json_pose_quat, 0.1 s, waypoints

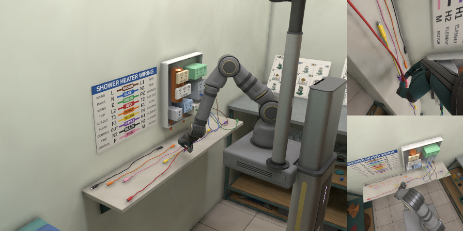R 423 106 43, 5 -51 -86, 100 1 6, 2, tips 15 28 90, 15 48 92, 5 38 52. Base. Camera -510 1363 835, 59 -72 -37, -77 -63 1
{"arm": {"position": [0.423, 0.106, 0.043], "rotation": [0.208, 0.685, 0.678, -0.169], "gripper": 0.002, "thumb": [0.015, 0.028, 0.090], "index": [0.015, 0.048, 0.092], "middle": [0.005, 0.038, 0.052]}, "base": [0.000, 0.000, 0.000]}

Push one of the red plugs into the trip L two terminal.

{"arm": {"position": [0.468, 0.062, 0.135], "rotation": [0.199, 0.662, 0.722, -0.042], "gripper": 0.000, "thumb": [0.016, 0.034, 0.087], "index": [0.016, 0.042, 0.089], "middle": [0.005, 0.038, 0.053]}}
